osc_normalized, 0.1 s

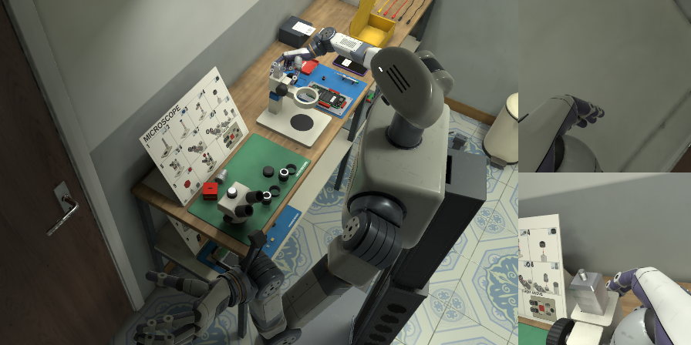R 443 -618 988, 18 73 -66, 97 -26 -1, 70, tips 14 7 124, 23 91 126, 6 91 125, -10 42 56, -22 42 51. L 417 522 1480, 95 27 17, 32 -88 -35, 96, tips 15 12 123, 21 -106 124, 4 -106 125, -13 -107 122, -28 -104 102. Base. Camera 187 784 2241, 14 -59 -79, -96 -27 4

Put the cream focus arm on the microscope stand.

[-0.002, -0.001, -0.031, 0.000, 0.000, 0.000, -0.14, 0.000, 0.000, 0.000, 0.000, 0.000, 0.000, 0.000, 0.000, 0.000, 0.000, 0.000, 0.000, 0.000, 0.000, 0.000, 0.000, 0.000, 0.000, 0.000, 0.000, 0.000, -1.00, 0.000, 0.000, 0.000, 0.000, 0.000, 0.000, 0.000, 0.000, 0.000, 0.000, 0.000, 0.000, 0.000, 0.000, 0.000, 0.000, 0.000, 0.000]
